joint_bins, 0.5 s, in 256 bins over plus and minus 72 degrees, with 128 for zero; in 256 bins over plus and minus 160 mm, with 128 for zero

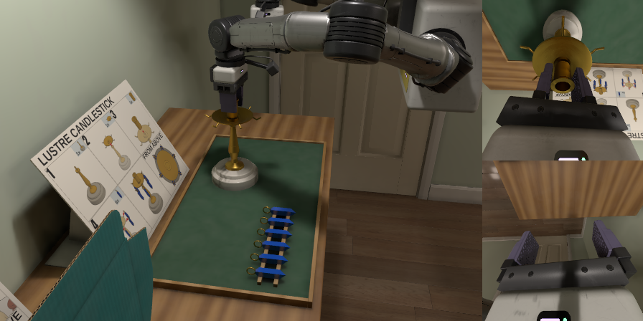R joints 100 17 -79 94 -80 101 -20, 494 -3 287, 2 3 -100, 99 15 3, 94. L joints -53 130 51 99 -68 79 -150, 527 331 228, 0 0 -100, 15 99 0, 33. Torso joints 384. Base. Camera 286 1350 676, 18 -84 -50, -98 -20 -3

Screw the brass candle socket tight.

128 128 128 128 128 128 128 255 129 129 127 128 128 127 137 120 128 128 128 128
